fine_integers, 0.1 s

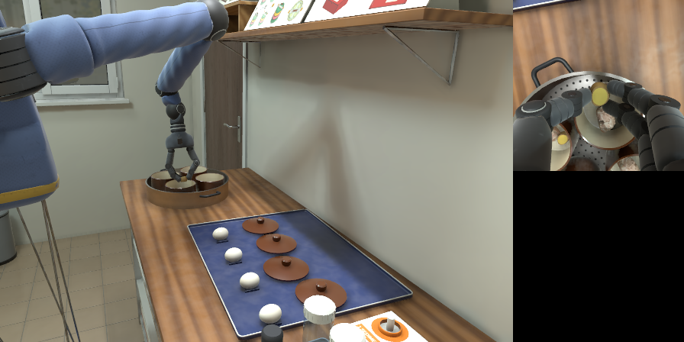R 679 83 129, -6 -25 -97, -84 53 -8, 16, tips 0 -20 176, 15 21 178, -15 17 177. Base. Camera -81 -1188 599, 64 71 -29, 74 -67 2
67918,8332,12915,14193,-25926,2847,1632,0,-2011,17592,1517,2079,17786,-1517,1664,17680,0,0,0

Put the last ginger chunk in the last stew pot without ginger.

68830,11093,10297,14019,-26107,2903,142,0,-1228,17338,1517,1264,17531,-1517,1315,17560,0,-6,-6
